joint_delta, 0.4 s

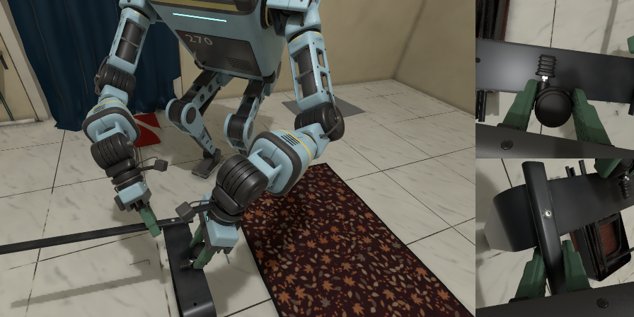R joints 90 -2 -54 57 -126 53 -98, 661 109 357, 21 60 -77, 65 50 57, 19. L joints 82 29 -32 77 -127 76 -31, 687 241 382, 26 -32 -91, -77 -64 1, 40. Torso joints 63. Camera 971 428 886, -75 -29 -60, -40 92 5

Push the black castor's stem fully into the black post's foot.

R500500500499501501499481 L439553510623516520529490
